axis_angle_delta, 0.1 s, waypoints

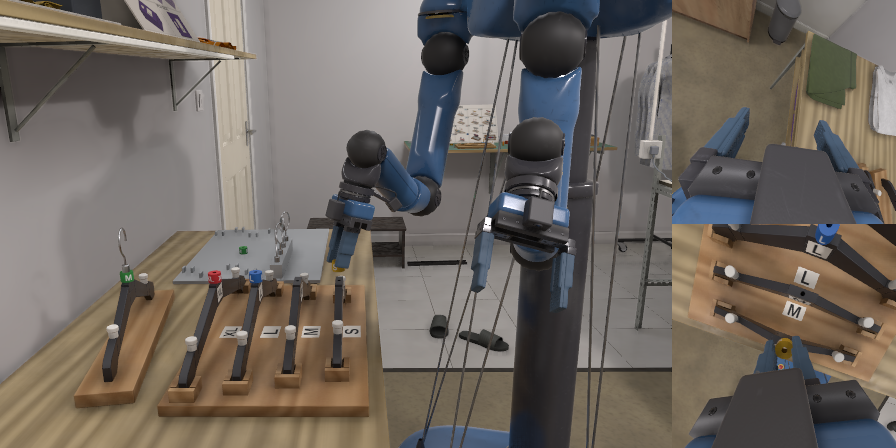R 455 105 177, 29 6 -95, 22 -98 0, 24. L 335 539 258, 40 50 -77, 91 -31 27, 94. Base. Camera 731 1122 528, -25 -93 -25, -96 26 -2

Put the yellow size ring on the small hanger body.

right position: 0.1 0.2 -1.0; rotation: 0.68 -0.55 -0.48 0.5; gripper: 0.1
left position: 0.0 0.0 0.1
base: 0.0 0.0 0.0
